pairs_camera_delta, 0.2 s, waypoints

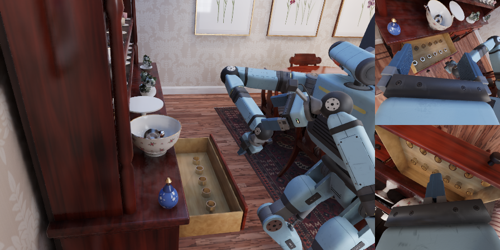R 259 128 1262, -39 58 71, 42 80 -42, 0. L 255 -38 801, -75 7 66, 44 -69 58, 94. Camera 931, 4 -89 -46

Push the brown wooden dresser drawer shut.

R: position x=+5 y=+27 z=+17 rotation rx=+4.2 ry=-8.2 rz=-1.2
